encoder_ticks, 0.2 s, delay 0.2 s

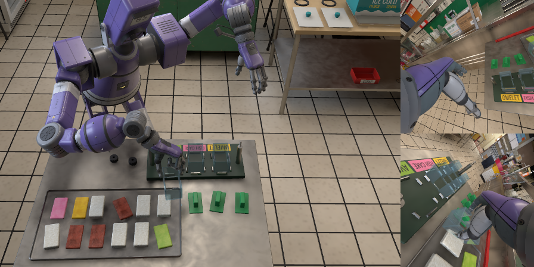R joints 107 35 -61 103 68 -71 -15, 587 -47 927, 34 -12 -93, 35 94 0, 34, tips 16 13 125, 15 79 125, 6 45 63, -10 43 56. L joints 20 123 39 105 107 -70 35, 500 294 1132, 0 0 -100, -100 0 0, 96, tips 15 12 123, 21 -106 124, 4 -106 125, -13 -107 122. Torso joints 316. Base. Camera 1419 -445 2019, -61 37 -70, 50 87 3
3262,2450,1352,3218,2816,1241,1879,34,16,13,125,15,79,125,6,45,63,-10,43,56,2278,3447,2492,3238,3261,1251,2449,96,15,12,123,21,-106,124,4,-106,125,-13,-107,122,316,0,0,2048

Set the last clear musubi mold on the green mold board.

3276,2431,1320,3439,2718,1132,2154,19,17,28,123,17,63,123,6,45,63,-10,44,56,2279,3447,2492,3237,3261,1251,2449,96,15,12,123,21,-106,124,4,-106,125,-13,-107,122,315,0,0,2048
